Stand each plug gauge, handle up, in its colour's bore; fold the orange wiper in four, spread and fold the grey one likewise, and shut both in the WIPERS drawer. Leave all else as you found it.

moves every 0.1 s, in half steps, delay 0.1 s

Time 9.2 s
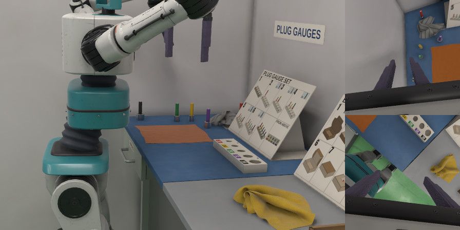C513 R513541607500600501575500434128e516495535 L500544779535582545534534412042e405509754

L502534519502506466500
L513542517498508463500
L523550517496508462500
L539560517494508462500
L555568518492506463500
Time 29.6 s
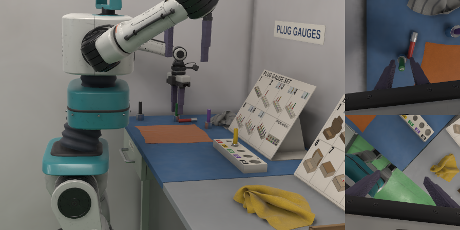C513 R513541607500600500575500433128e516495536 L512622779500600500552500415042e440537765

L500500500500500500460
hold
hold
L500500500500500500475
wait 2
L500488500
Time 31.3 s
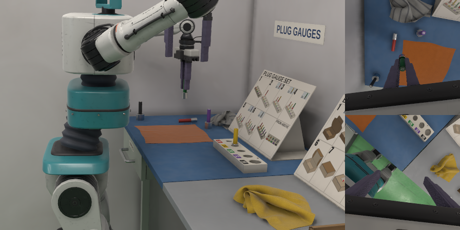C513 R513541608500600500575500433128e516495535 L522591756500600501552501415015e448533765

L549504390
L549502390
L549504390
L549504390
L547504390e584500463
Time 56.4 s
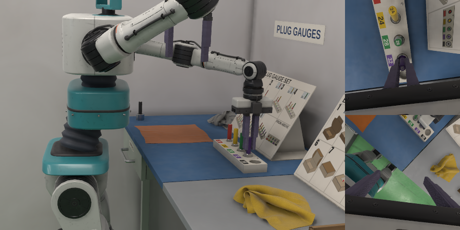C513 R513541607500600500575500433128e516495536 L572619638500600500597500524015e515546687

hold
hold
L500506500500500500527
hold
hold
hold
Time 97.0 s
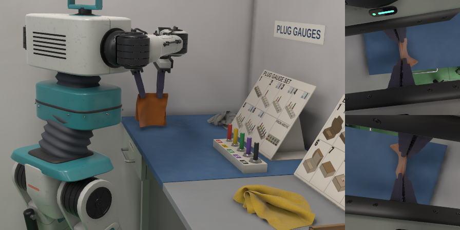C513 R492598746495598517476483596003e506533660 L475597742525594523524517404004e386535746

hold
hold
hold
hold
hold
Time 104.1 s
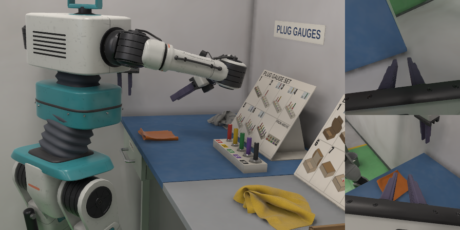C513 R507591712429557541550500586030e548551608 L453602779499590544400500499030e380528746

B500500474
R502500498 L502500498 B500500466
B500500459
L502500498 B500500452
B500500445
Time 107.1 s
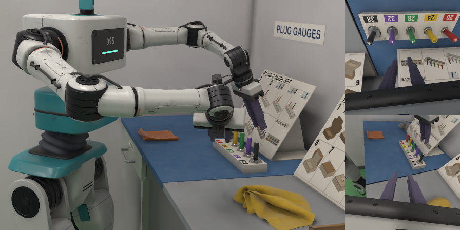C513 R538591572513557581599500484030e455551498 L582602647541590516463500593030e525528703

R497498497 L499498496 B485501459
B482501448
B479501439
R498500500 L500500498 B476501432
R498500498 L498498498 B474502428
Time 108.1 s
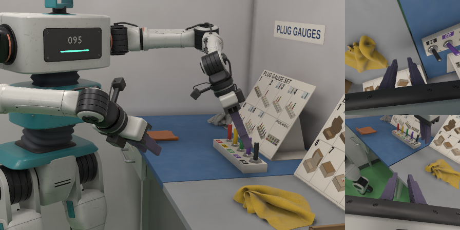C513 R486591538548557567581500441030e376551509 L558602585544590497508500600030e532528659

L502502500 B485501456
R502500502 B489500468
R503500503 B494500482
L502500502 B498500496
L503502503 B500500507
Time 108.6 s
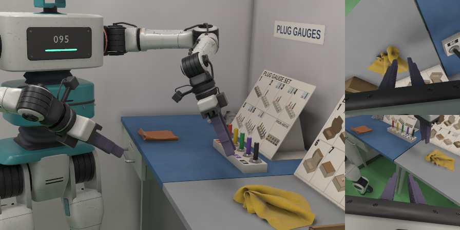C513 R469591534556556560573500432030e360551517 L547602571543590491521500598030e531528650

B501500517
B500500527
R502500500 L502500502 B500500536
B500500544
R502500502 B500500552
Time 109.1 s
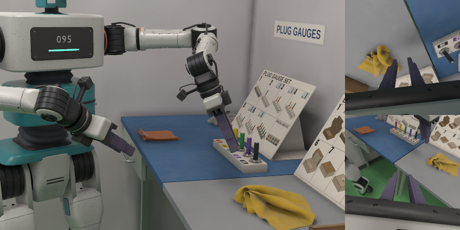C513 R479591541550557565579500439030e375551513 L553602586544590495512500599030e529528666

L500500500 B499500560
B499500566
B500500571
R502500500 L500500502 B500500575
B500500578
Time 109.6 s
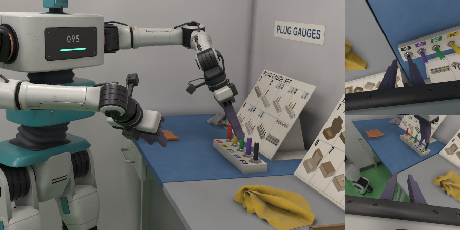C513 R500591564533557576592500460030e407551511 L561602626543590506487500599030e517528698

B500500580
B500500580
B500500579
B500500577
B500500574
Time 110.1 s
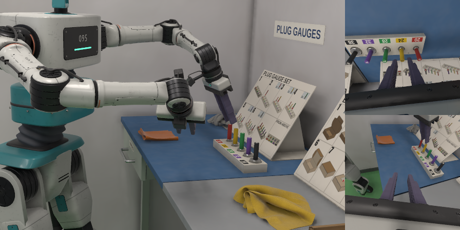C513 R518591598508557582599500490030e444551520 L557602675540590518458500591030e494528731

B500500570
B500500564
B500500557
B500500550
R498500498 L500500498 B500500542
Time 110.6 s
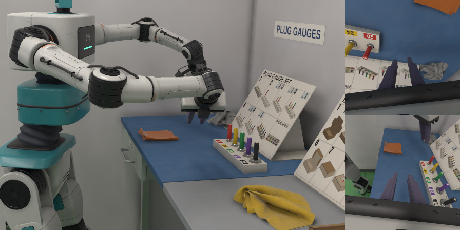C513 R524591628488557582599500514030e471551534 L543602713534590527437500578030e469528751

B500500533
B500500523
R500500498 L502500498 B500500514
hold
R500500498 L500500498
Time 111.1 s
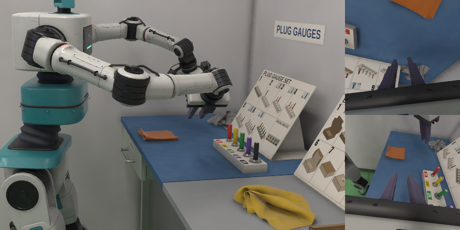C513 R524591640480557580597500524030e478551539 L535602726531590531430500571030e460528756

R500500498
hold
hold
R500500500500500500516 L503500521500500500512
L510500547
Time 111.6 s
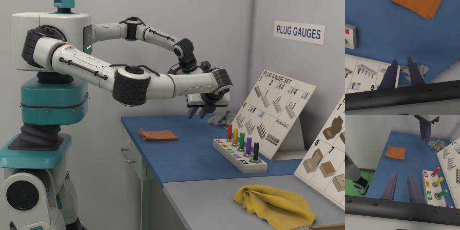C513 R524591640481557580597500523030e478551539 L535602726531590531430500572030e460528756

R500500502 L516500575
L520500597
R501500504 L520500611
L523500618
R500500502 L524498620e476500515
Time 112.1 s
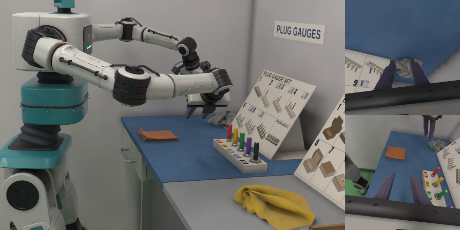C513 R524591640481557580597500524046e478551540 L540602751531590531430500571042e452530762

R500500502500498500500 L523498620e490500508
L522498612500498498500e495502503
R502500502 L519500600
L514500575
L510500549
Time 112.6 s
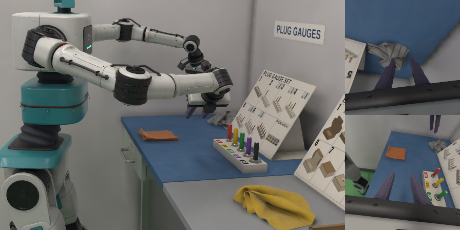C513 R524591641480557580597500524046e479551540 L546602781531590530429500571042e451531763

L507498524
L503498507
hold
hold
L503520503
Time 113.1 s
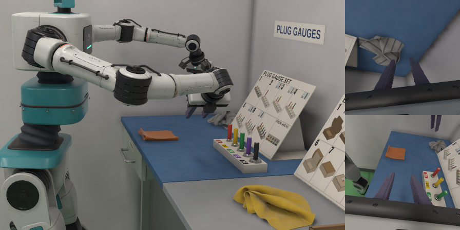C513 R524591641480557580597500524046e479551540 L547602785531590531429500571042e451531763

L509544506
R500500502 L515568507
L516578510
R500500500 L514576509
L511564507500500500500
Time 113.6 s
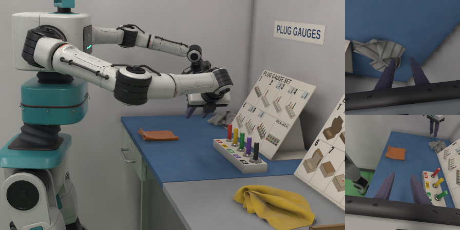C513 R524591641480557580597500524046e479551540 L550617787531590531429500571042e457539758

L507550506
L505542505
L505536505
L505530505
L503516503
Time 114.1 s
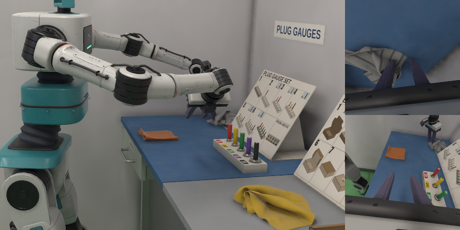C513 R524591641480557580597500524046e479550540 L552630789531590531429500571042e461546753

hold
hold
L498508500500500502460
L498508500500500502460
L498508500502500502460
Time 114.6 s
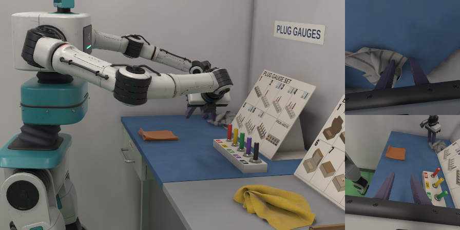C513 R524591641480557580597500524046e479551540 L552630789531590530429501571041e461546753

L498508502502500502469
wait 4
L498506502
hold
L498504502
L498486502e495482505
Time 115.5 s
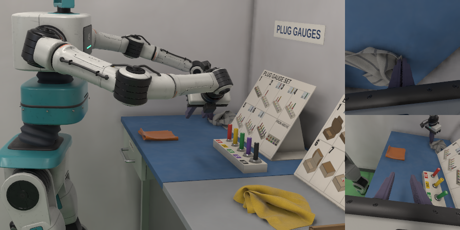C513 R524591641480557580597500524046e479551540 L552630789531590531429500571003e462546753

L496462501
L496434499
L492416498
L486398497
L482384496
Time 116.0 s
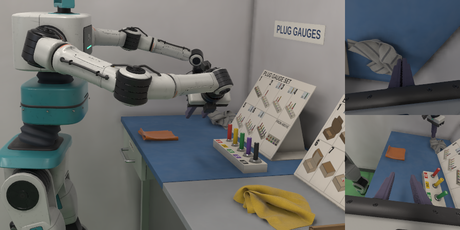C513 R524591641480557580597500524046e479551540 L550611788531590531429500571003e456536759

L480378489e469446522
L479380483500502502500e472450516
L478386469502504502500e477454511
L478392452501506504500
L478400434503508505500
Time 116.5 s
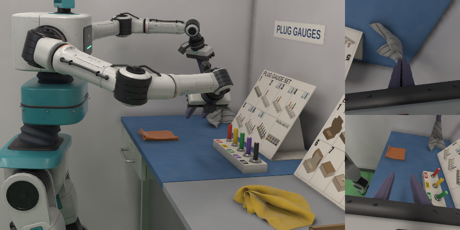C513 R524591641480557580597500524046e479551540 L545580782531590531431499573003e449523764

L477412417503512505500
L479426403503514507500
L481438393502514509500
L482446387505516507500
L481452385505516507500e522466476
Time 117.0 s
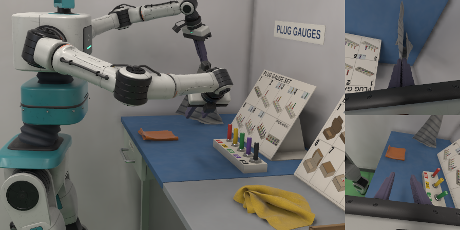C513 R524591641480557580597500524046e479551540 L539560756531590530441493581003e450516762

L479458383505516507500e525462471
L477462380505516507500
L479468381505518507500
L479472381505518507500
L479476381507516506500e538466447
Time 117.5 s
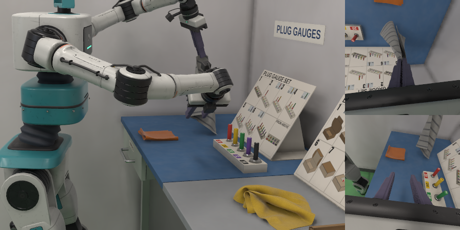C513 R524591641480557580597500524046e479551540 L533550724531590530455486588003e458507752

L478480378507516506500e540466441
L478486376507518506500e533458434
L478492378505518505500e528456428
L479500383505518505500e529468426
L481510391503516503500e525474432
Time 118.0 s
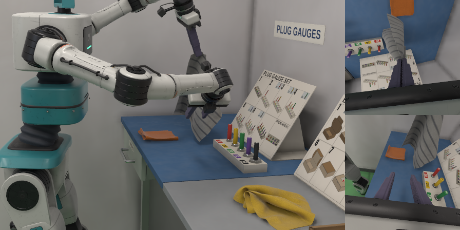C513 R524591641480557580597500524046e479551540 L527547690532589532470478593002e468497733

L487530421494512501500e509484467
L492546455482508496500e501506506
L498548483480504496500e495520532
L500538498482502496500e495524534
L500520500
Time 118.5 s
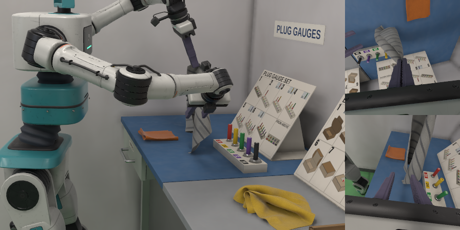C513 R524591641480557580597500524046e479551540 L525557679536591520476489596002e468498733

hold
hold
L500500500
hold
hold
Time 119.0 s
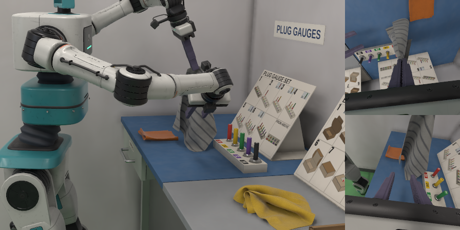C513 R524591641480557580597500524046e479551540 L525557679536592519476490597002e468498734

hold
hold
hold
hold
hold
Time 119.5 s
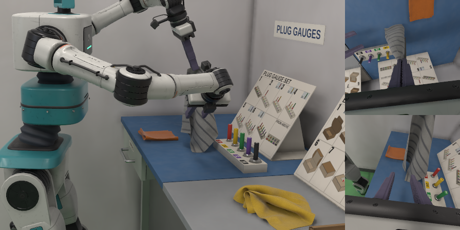C513 R524591641480557580597500524046e479551540 L525557679536591519476490597002e468498734

hold
hold
hold
hold
hold
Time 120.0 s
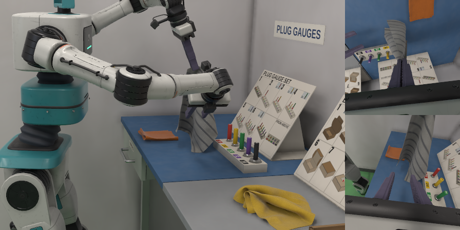C513 R524591641480557580597500524046e479551540 L525557679536591519476490597002e468498734

hold
hold
hold
hold
hold
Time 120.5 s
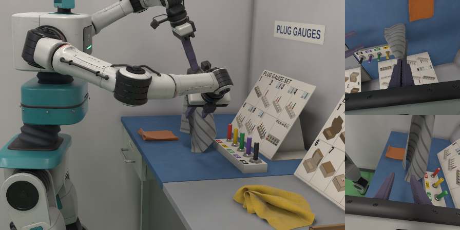C513 R524591641480557580597500524046e479551540 L525557679536591519476490597002e468498734

hold
hold
hold
hold
hold
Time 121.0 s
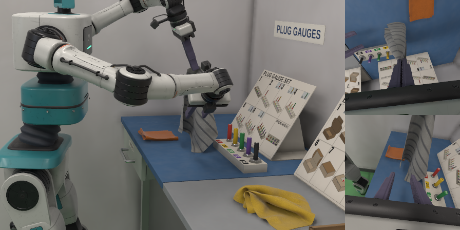C513 R524591641480557580597500524046e479551540 L525557679536591519476490597002e468498734

hold
hold
hold
hold
hold
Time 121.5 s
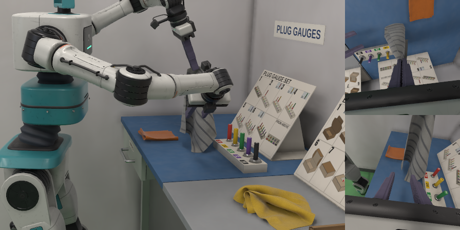C513 R524591641480557580597500524046e479551540 L525557679536591519476490597002e468498734

hold
hold
hold
hold
hold
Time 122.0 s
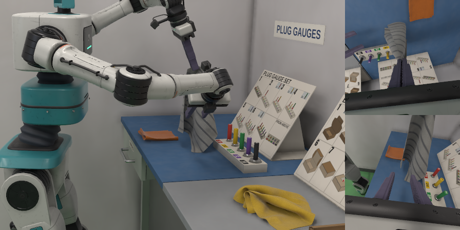C513 R524591641480557580597500524046e479551540 L525557679536591519476490597002e468498734

hold
hold
hold
hold
hold
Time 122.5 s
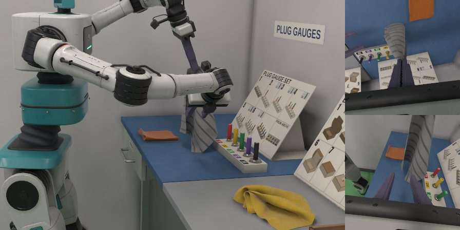C513 R524591641480557580597500524046e479551540 L525557679536591519476490597002e468498734

hold
hold
hold
hold
hold
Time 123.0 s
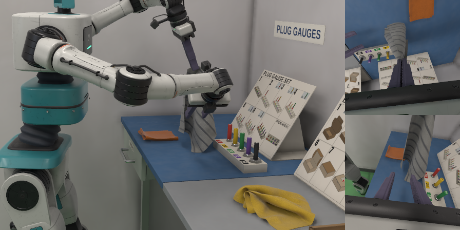C513 R524591641480557580597500524046e479551540 L525557679536591519476490597002e468498734

hold
hold
hold
hold
hold
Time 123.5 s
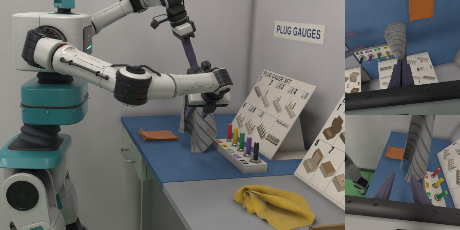C513 R524591641480557580597500524046e479551540 L525557679536591519476490597002e468498734

hold
hold
hold
hold
hold
R499512514500496500500
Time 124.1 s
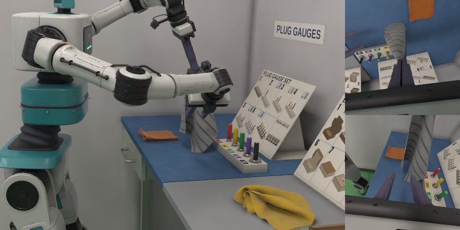C513 R524591641480557580597500524046e479551540 L525557679536591519476490597002e468498734

R497526532500492500500
R493542552500486500500
R490552561500484500500
R488554565500486500500
R487550561500492500500
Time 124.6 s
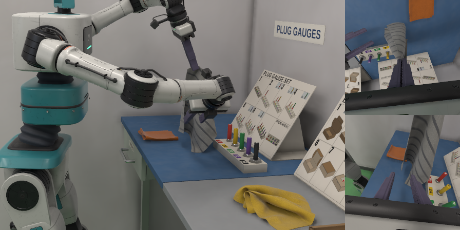C513 R523601653471556577594501535046e484556556 L525557679536591519476490596002e468498734

R484542552500496498500
R484534546
R485528540500500500500
R485528538
R486526534
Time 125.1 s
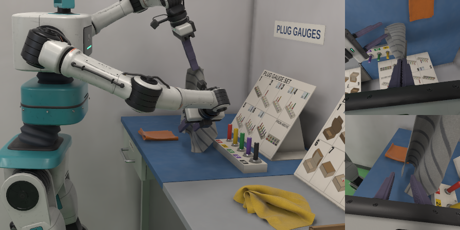C513 R518611666468556576592500538046e484561566 L525557679536591519476490597002e468498734

R488520526
R495510515
hold
R500500500
hold
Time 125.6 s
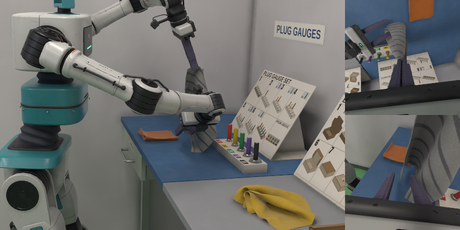C513 R516615671468556576593500538046e484563568 L525557679536591519476490597002e468498734

R500500500500500500460
R500500500500500500460
R500500500500500500460
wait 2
R500500500500500500471
hold
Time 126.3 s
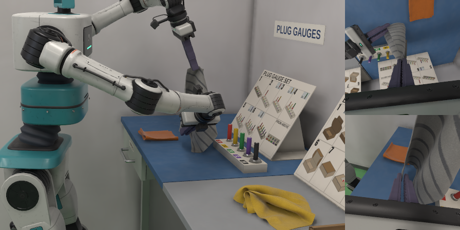C513 R516615671469556576593500538002e484563568 L525557679536591519476490597002e468498734

hold
hold
hold
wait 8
R500498498 L500500500498498500500
R508490490495500495500 L503502503496490501500
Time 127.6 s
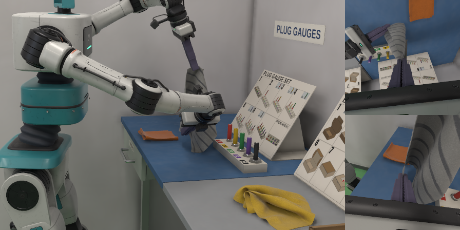C513 R516615671468556576593500538002e484562568 L525557679536591519476490596002e468498734

R519478478492498490500 L507504504494482501500
R530466466487498487500 L513506507490470500500
R536458457483496484500 L516506510488460499500
R539450453480496481500 L518506512486456499500
R541448454480496479500 L518508510486454497500
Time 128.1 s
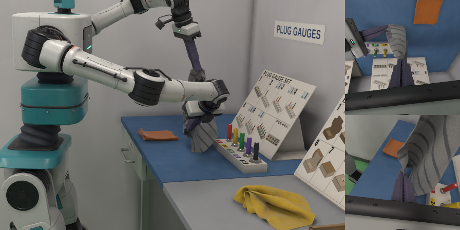C513 R523607662474568569591494540002e487551563 L528559680530593519451498587002e470500732

R543448454480496479500 L520506511485454495500e506500493
R543448454480496479500 L520506511485454495500e503500495
R542446458480496479500 L520506513487454493500e503502497
R542448460480496477500 L520508513487454493500
R541448462480496477500 L520506511488452491500
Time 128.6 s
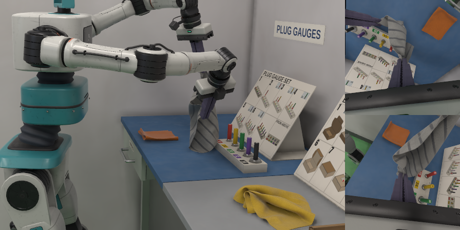C513 R535592650487583554588484545002e489535562 L534560684526595519419511558002e471501731

R541446464480496479500 L520506511488452489500
R540446466480496479500 L522506511490454490500
R542446466482496478500 L522506513490454488500
R542446468482496478500 L522506513492454488500e504498491
R539444470482496478500 L522506513493454486500e505496489
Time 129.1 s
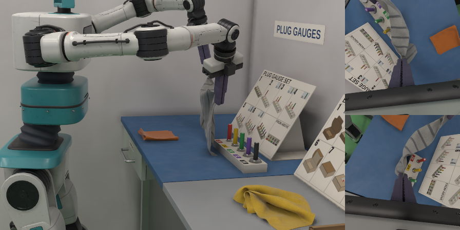C513 R546577640504592538582475552002e489522564 L539562687527594521404524515002e473502729

R539446474482496478500 L520504511495456487500e505498487
R534452475484498480500 L518506512495460487500
R527462481487498485500 L514504509496468491500
R519474490492498488500 L509502506497478493500
R509488496495498493500 L505502503
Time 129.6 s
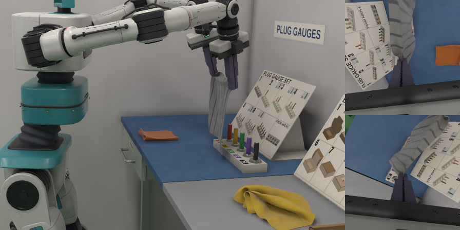C513 R555564634519595525575469558002e488513567 L544563690528592526408533480002e474503727

hold
R500500500 L500500500502498500500
hold
L500500500500500500500
L500500502
